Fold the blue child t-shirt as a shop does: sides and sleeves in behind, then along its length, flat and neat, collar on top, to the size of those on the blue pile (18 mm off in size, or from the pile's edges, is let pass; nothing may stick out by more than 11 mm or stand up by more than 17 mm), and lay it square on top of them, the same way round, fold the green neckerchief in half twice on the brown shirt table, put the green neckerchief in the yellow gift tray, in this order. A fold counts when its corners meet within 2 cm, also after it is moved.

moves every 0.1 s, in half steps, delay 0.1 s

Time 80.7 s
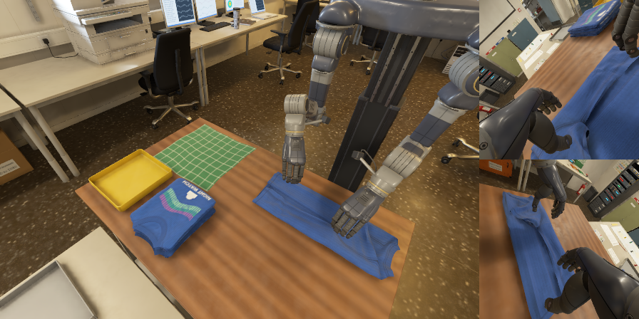C542 R550651398500599510499510401070t515505624i521589625m504590625r487590622l473589609e581638474 L583658350499600500582501557058t515490624i521416625m504416625r487416622l472413609e656638412

R519500483500492500500m500499500 L556500479500480498500t500505500i500496500m500496500r500496500l501497499
R519500483500492500500t500501500r500499500 L552500480500480498500
R521500481500490500500i500499500m500499500 L548500481500484500500t500504500i500496500m500496500r500496500l500497499
R522498479498490500500t500501500i500499500r500499500l499502499 L543502483500486500500
R522498479498492500500i500499500m500499500r500499500 L539506484500488500500t500503500i500497500m500497500r500497500l500498500
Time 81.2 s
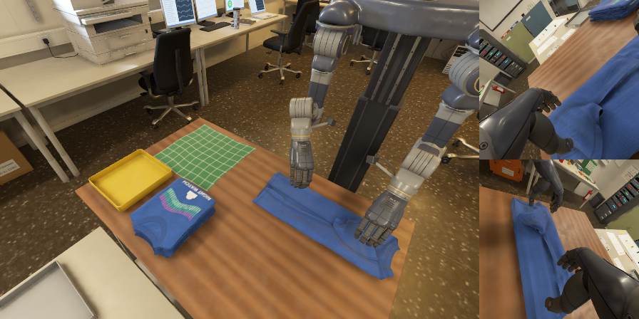C542 R556651392499599510509510401068t515506624i521588625m504588625r488589622l473587610e578638471 L599658344500600500569500572071t515496624i521410626m504410625r487410622l473408608e670638409

R523500481500492500500t500502500r500499500 L537512486500490500500t500503500i500497500m500497500r500497500l500497499e538494492
R523500481500490500500t500501500i500499500m500499500r500499500l499504499 L533522485500490500500e542492490
R524498479500492500500t500501500r500499500l500503499 L530528487500492500500t500502500e540492492
R524498479500492500500i500499500m500499500l500503499 L524532490500494500500e535492493
R523500481500492500500 L515532494500494500500
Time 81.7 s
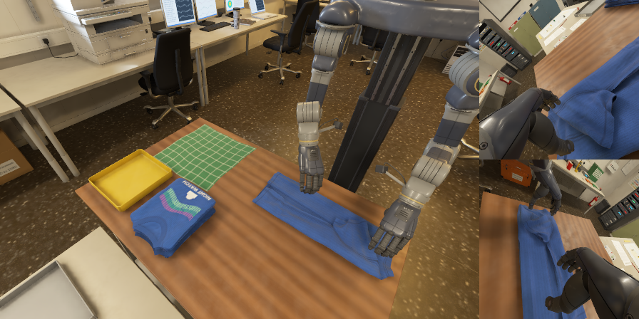C542 R562651386498599511517511402065t515507624i521587625m504587625r488588622l473589609e576638467 L607664340500600500563500578077t515499624i521407626m504407625r487407622l472405607e681636408

R521500483498494500500 L508528499
R521500483498494500500r500499500 L504526501
R521498483500494500500l500499500 L500522502
R521498483500494500500 L500520502
R521500483500496500500 L500516502
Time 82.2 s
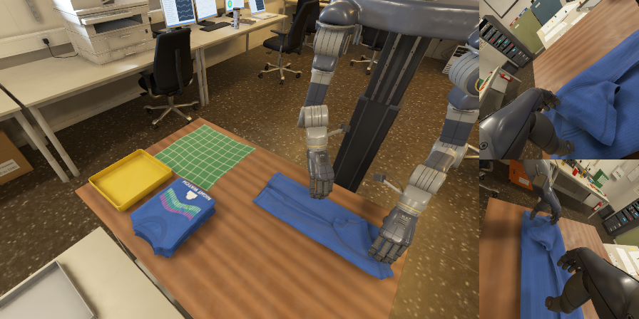C542 R568651381497599510523511403065t515507624i521587625m504587625r488587622l473588609e574638464 L608671339500600500562500578077t515500624i521407626m504407625r487407622l472405607e685635407

R519502481500496500500 L502514502
R519504481500496500500 L502510502
R521504483498496500500 L500510502
R516502488 L500508502
R509502493
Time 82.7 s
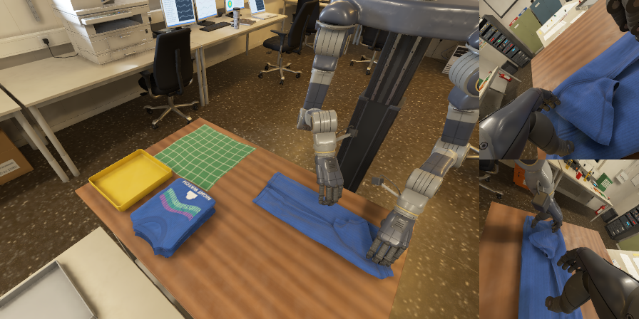C542 R573652376497599510526510404065t515507624i521587625m504587625r488587622l473588609e573637461 L608674339499600500562501578077t514500624i521407626m503407625r487407622l472405607e686634407

R505502497 L502504502i500499500m501499501
R502500500500498500500
Lt501500501
hold
Lt501500500
